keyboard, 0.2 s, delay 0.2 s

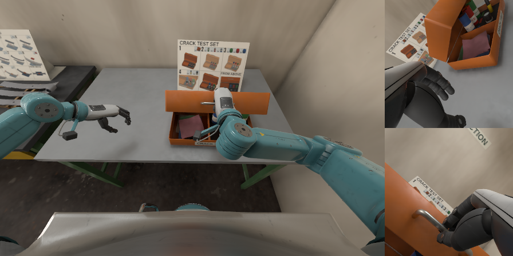R 90 332 349, 3 77 64, 4 -64 77, 0, tips 15 38 125, 20 52 126, 4 53 125. L -294 426 315, 6 100 6, -70 9 -71, 40, tips 15 -19 124, 21 -75 125, 4 -74 125. Base. Head 0 54. Camera 1398, 0 81 58, 100 0 0

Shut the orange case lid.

R> f15 s14 i2
